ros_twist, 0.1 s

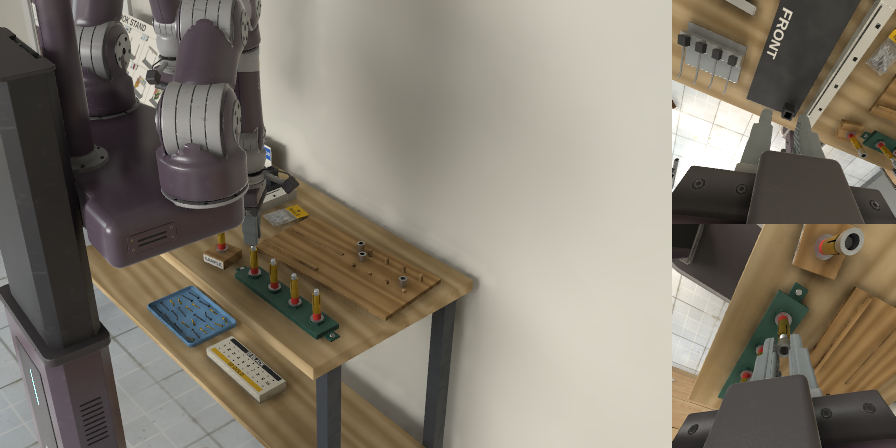R 285 71 859, 0 0 -100, 70 72 0, 15. L 320 421 981, 0 0 -100, 34 -94 0, 27. Base. Camera -435 -1180 1749, 51 69 -52, 80 -60 0

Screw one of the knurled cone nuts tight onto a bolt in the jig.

right_twist: {linear: {x: 0.000, y: 0.000, z: 0.000}, angular: {x: 0.00, y: 0.00, z: 0.00}}
right_gripper: {position: 0.000}
left_twist: {linear: {x: 0.000, y: 0.000, z: 0.000}, angular: {x: 0.00, y: 0.00, z: 0.00}}
left_gripper: {position: 0.027}
cmd_vel: {linear: {x: 0.000, y: 0.000}, angular: {z: 0.00}}
